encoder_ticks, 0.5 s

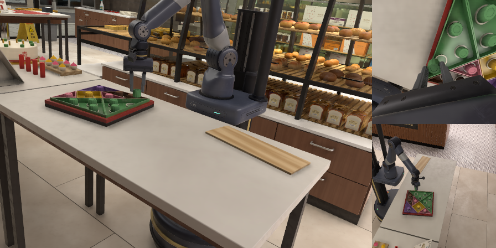R joints 22 29 100 0 51 -69, 421 -145 918, -1 1 -100, 73 -68 -1, 32. Torso joints 491. Base. Camera 1285 745 1269, -75 -55 -36, -62 78 11
2300,2381,3190,2052,2629,1258,32,491,0,0,2048

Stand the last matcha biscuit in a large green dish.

2334,2417,3163,2046,2617,1228,27,491,0,0,2048
